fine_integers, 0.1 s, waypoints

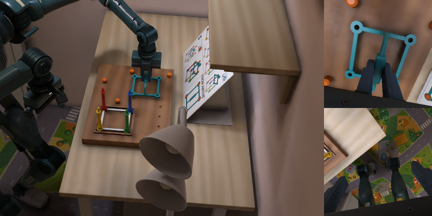R 413 -59 315, 0 0 -100, 0 -100 0, 110. L 458 445 96, 0 1 -100, 91 42 0, 15. Base. Camera 1065 -677 1262, -29 63 -72, 88 47 5
41251,-5933,31545,-31415,3,11,11000,45818,44523,9583,-16832,-26467,-105,1498,0,0,0

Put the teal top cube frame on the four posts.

41225,-5953,31560,-31411,1,6,11000,45825,44482,11124,-16992,-26424,-6,21,27,-40,1
